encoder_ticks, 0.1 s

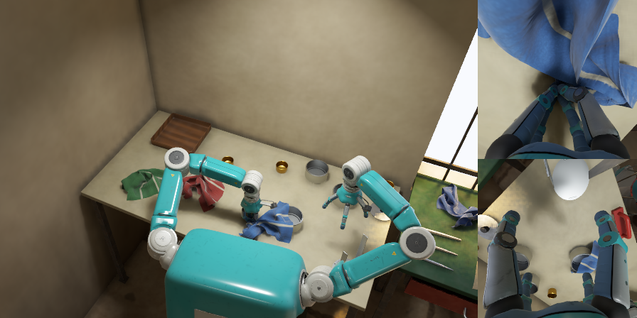R joints 148 88 -104 113 -51 99 142, 374 -306 210, 0 0 -100, 0 100 0, 126, tips 0 -73 123, 72 0 123, 0 72 123, -72 0 123. L joints 112 40 -81 110 -76 82 -42, 394 40 16, 0 0 -100, -71 -71 0, 4, tips 0 9 125, 4 0 127, 0 -9 125, -9 0 124. Torso joints 204. Base. Camera -679 -217 1460, 68 20 -71, 28 -96 0
3732,3052,870,3338,1463,3180,3667,126,0,-73,123,72,0,123,0,72,123,-72,0,123,3320,2498,1127,3300,1181,2977,1570,4,0,9,125,4,0,127,0,-9,125,-9,0,124,204,0,0,2048

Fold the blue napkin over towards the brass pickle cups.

3732,3052,870,3337,1464,3180,3667,126,0,-73,123,72,0,123,0,72,123,-72,0,123,3316,2496,1124,3301,1180,2974,1570,0,0,-20,102,-30,0,87,0,30,89,26,0,92,204,0,0,2048
